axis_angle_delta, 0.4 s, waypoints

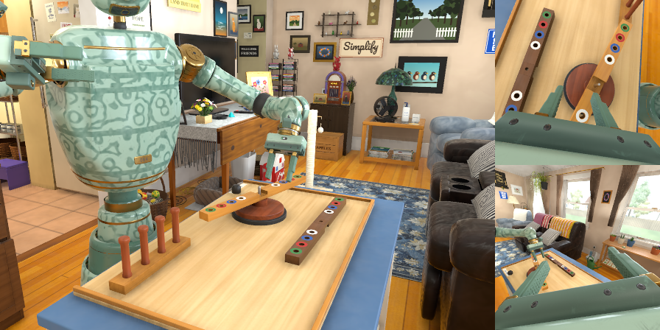R 485 -296 1212, 55 83 -7, 80 -50 34, 110. L 502 228 901, 17 -49 -85, -94 -33 0, 52. Base. Camera 1180 -584 1230, -68 68 -27, 71 71 1

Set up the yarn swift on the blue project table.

right position: 0.0 0.0 0.0
left position: 8.1 2.5 -0.2; rotation: 0.92 0.36 -0.16 6.9
base: 0.0 0.0 0.0
